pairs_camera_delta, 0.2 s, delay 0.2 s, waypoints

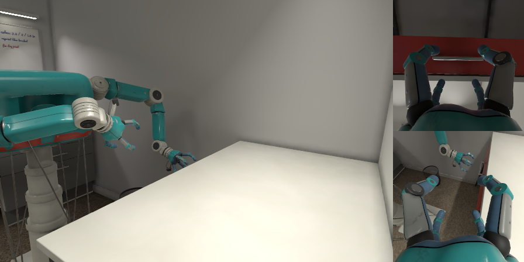R -253 20 879, 25 32 91, 57 71 -41, 92, tips 0 -54 123, 52 0 124, 0 52 124, -52 0 124. L -44 189 1298, 77 47 -42, 15 51 85, 91, tips 0 53 123, 51 0 124, 0 -51 123, -51 0 123. Base. Camera 1177, 2 -98 -21

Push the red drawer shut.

R: position x=+0 y=+0 z=-1 rotation rx=+0.2 ry=+0.5 rz=+0.4 grip=+19 thumb thumb_x=+0 thumb_y=-11 thumb_z=+0 index index_x=+9 index_y=+0 index_z=-1 middle middle_x=+0 middle_y=+10 middle_z=+0 ring ring_x=-9 ring_y=+0 ring_z=-1 | L: position x=-35 y=-20 z=+18 rotation rx=+0.9 ry=-0.4 rz=+1.7 grip=+24 thumb thumb_x=+0 thumb_y=+15 thumb_z=+0 index index_x=+14 index_y=+0 index_z=+0 middle middle_x=+0 middle_y=-13 middle_z=+0 ring ring_x=-14 ring_y=+0 ring_z=+0 | base forward=+0 left=+0 turn_left=+0.0
